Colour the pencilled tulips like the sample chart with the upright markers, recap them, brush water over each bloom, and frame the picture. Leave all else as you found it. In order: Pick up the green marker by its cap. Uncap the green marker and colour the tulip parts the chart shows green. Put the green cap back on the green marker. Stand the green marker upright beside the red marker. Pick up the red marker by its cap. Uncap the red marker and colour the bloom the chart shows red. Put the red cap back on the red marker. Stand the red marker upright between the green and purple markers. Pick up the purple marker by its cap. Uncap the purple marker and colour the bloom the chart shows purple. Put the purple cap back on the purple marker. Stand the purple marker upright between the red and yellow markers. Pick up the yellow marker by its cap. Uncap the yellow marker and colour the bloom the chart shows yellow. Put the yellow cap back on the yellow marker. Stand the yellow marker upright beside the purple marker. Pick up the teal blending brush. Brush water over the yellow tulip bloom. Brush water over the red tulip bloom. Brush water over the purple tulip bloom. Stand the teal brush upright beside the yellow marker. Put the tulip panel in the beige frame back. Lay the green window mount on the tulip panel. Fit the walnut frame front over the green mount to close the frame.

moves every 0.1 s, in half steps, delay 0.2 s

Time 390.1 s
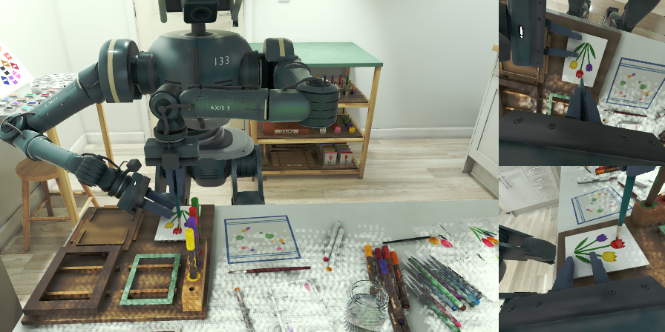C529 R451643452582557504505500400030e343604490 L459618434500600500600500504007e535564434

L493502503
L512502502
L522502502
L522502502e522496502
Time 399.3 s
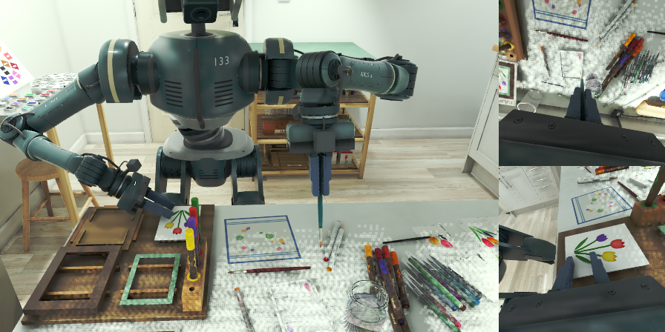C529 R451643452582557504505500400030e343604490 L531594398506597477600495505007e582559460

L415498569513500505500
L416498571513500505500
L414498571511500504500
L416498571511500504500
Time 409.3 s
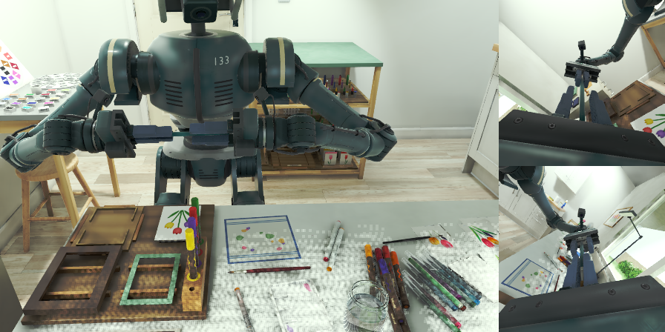C529 R462576425600500504502417444007e356608468 L471577425400501496498583556030e582602471

L520500500
L544500503
L573500504e533488547
R502502490497498505500 L586504509504500499500e543480562
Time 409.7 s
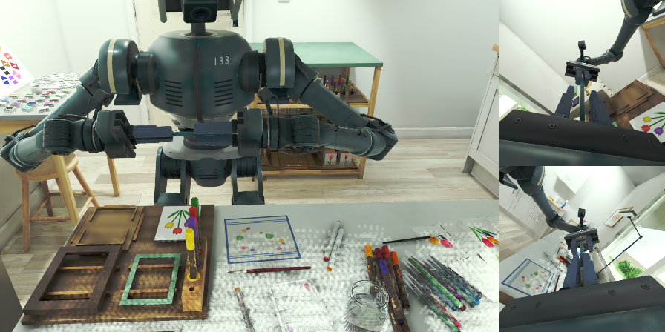C529 R462577425600500504502417444007e356608468 L474577425400501496498583556030e583602472

R504506472491496515500 L582512517513500498500e542474566
R506510450484494527500 L565524531524498495540e541466569
R508512430478494538500 L545540550536498491540e536464573
R507514416472492547500 L529550561547498489540e530468573
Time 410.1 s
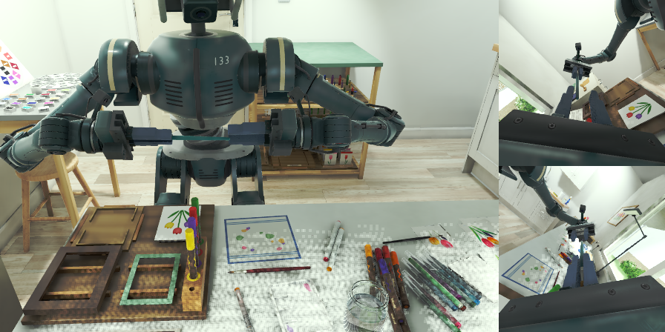C529 R462577421600508506510415448007e357606465 L492579427400502495499579561030e591598485

R506518409472490549500 L520554561549496489540e523468568
R506518409472490549500 L514546552541496490540e518468555
R505520413470490549500 L511532539530498492540e511472535
R504526421472490549500 L506518522517500495540e507482518
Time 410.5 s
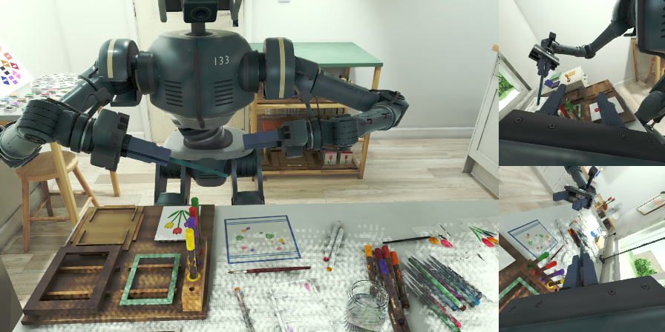C529 R463581403591541508542416466007e366594448 L498589440401512495502554584064e598590500

R503536435474486550500 L502508509506502499533
R502544449476482550500
R502550460478480551500
R504552468480478551500
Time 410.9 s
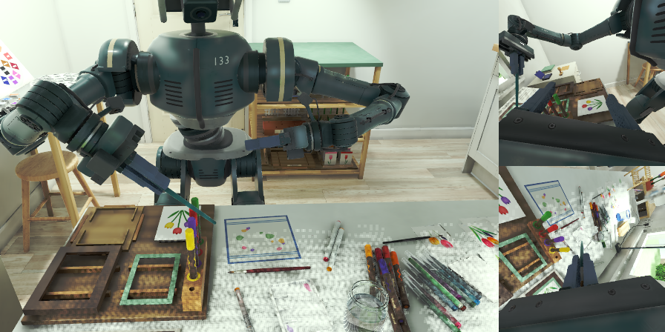C529 R464587387569572505572432487007e379580436 L499593444401515496503545589100e600586505

R511554478482476549500
R513554488485478546500
R513554496490480541500
R510544500493486527500
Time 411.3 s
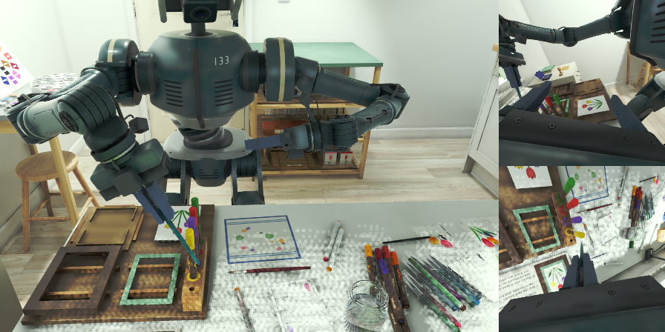C529 R465598381537593503592463509007e393571430 L499593444401515496503545589110e599586505

R506532501495492513500
R502518500499496506500
hold
hold
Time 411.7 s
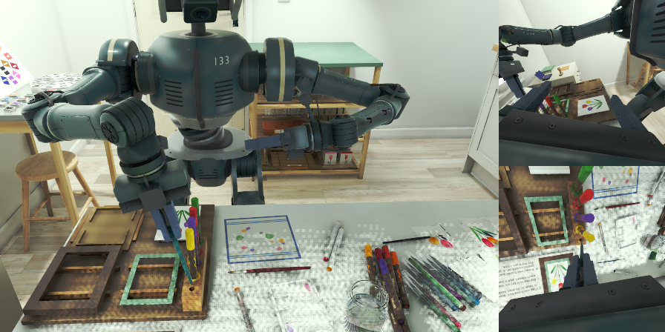C529 R467607380520598501596480519007e402569429 L499593444401515496503545589110e600586505

hold
hold
hold
hold
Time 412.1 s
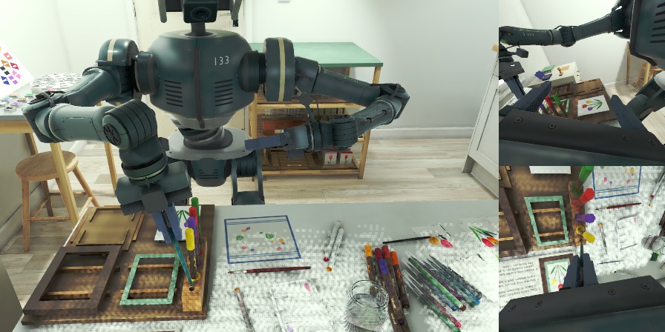C529 R467607380519598501596481519007e402569428 L499593444401515496503545589110e599586505

hold
R500506500
R500512500
R500514500500504500500
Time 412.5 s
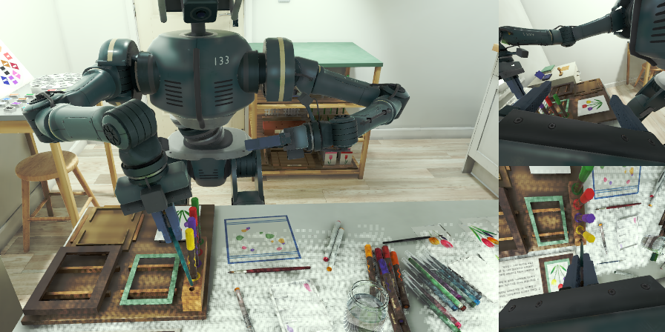C529 R467607380520598501596481519007e402569428 L499593444401515496503545589110e599586505

R500512500502508500500
R496508501502514500500
R496504501504520501500
R504504501505526507500
